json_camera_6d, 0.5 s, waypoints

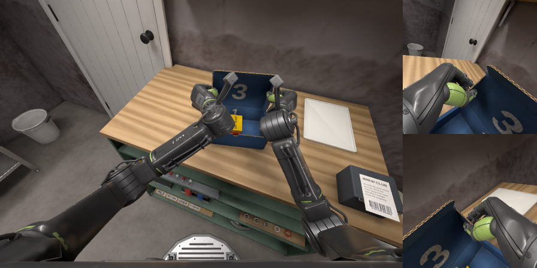R 241 -138 587, -20 -40 89, 96 -27 9, 0, tips 19 45 121, 19 61 127, 4 58 126, -12 54 120, -27 60 109. L 38 -157 605, 41 -33 85, 86 46 -23, 0, tips 20 -43 122, 21 -58 127, 4 -54 125, -12 -54 120, -27 -58 108. Base. Head 0 52. Camera 559, 0 -62 -79
{"right": {"position": [0.241, -0.138, 0.587], "rotation": [-0.209, -0.875, -0.437, 0.957, -0.274, 0.093], "gripper": 0.000, "thumb": [0.019, 0.045, 0.121], "index": [0.019, 0.061, 0.127], "middle": [0.004, 0.058, 0.126], "ring": [-0.012, 0.054, 0.120], "little": [-0.027, 0.060, 0.109]}, "left": {"position": [0.038, -0.157, 0.605], "rotation": [0.320, -0.824, -0.468, 0.856, 0.463, -0.231], "gripper": 0.000, "thumb": [0.020, -0.043, 0.122], "index": [0.021, -0.058, 0.127], "middle": [0.004, -0.054, 0.125], "ring": [-0.012, -0.054, 0.120], "little": [-0.027, -0.058, 0.108]}, "base": [0.000, 0.000, 0.000], "head": [-0.001, 0.902]}

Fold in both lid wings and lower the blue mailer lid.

{"right": {"position": [0.224, -0.079, 0.592], "rotation": [-0.216, -0.870, -0.444, 0.946, -0.299, 0.127], "gripper": 0.000, "thumb": [0.020, 0.067, 0.109], "index": [0.020, 0.037, 0.117], "middle": [0.005, 0.047, 0.121], "ring": [-0.012, 0.055, 0.120], "little": [-0.027, 0.060, 0.109]}, "left": {"position": [0.044, -0.093, 0.610], "rotation": [0.323, -0.818, -0.476, 0.836, 0.482, -0.261], "gripper": 0.000, "thumb": [0.019, -0.068, 0.109], "index": [0.019, -0.034, 0.117], "middle": [0.004, -0.045, 0.121], "ring": [-0.012, -0.054, 0.120], "little": [-0.027, -0.058, 0.108]}, "base": [0.000, 0.000, 0.000], "head": [0.000, 0.900]}
